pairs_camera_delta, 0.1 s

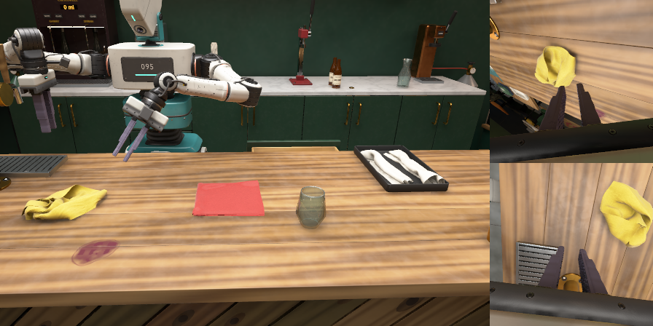R -611 -113 1120, -1 91 41, 5 41 -91, 29. L -367 -23 1068, -48 87 -13, 83 50 26, 22. Base. Camera 1463, 1 -91 -40

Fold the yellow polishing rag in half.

R: position x=+0 y=+0 z=+0 rotation rx=+0.0 ry=+0.0 rz=-0.1 | L: position x=-29 y=+4 z=-10 rotation rx=-4.9 ry=+6.6 rz=+1.5 | base forward=+0 left=+0 turn_left=+0.0
